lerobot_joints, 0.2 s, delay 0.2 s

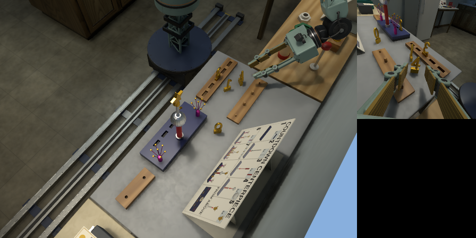R joints 9 64 82 -47 79 -30, 737 -363 84, -55 -64 -54, -76 65 1, 52. Torso joints 156. Base. Camera 980 -1179 1077, -32 36 -87, 79 61 -4
{"j1.pos": 9.4, "j2.pos": 63.8, "j3.pos": 81.9, "j4.pos": -47.1, "j5.pos": 78.6, "j6.pos": -30.4, "grip.pos": 29, "t1.pos": 155.6, "forward.pos": 0.0, "left.pos": 0.0, "turn_left.pos": 0.0}

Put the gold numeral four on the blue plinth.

{"j1.pos": 9.6, "j2.pos": 63.8, "j3.pos": 82.8, "j4.pos": -48.0, "j5.pos": 77.0, "j6.pos": -29.4, "grip.pos": 29, "t1.pos": 155.7, "forward.pos": 0.0, "left.pos": -0.1, "turn_left.pos": 0.0}
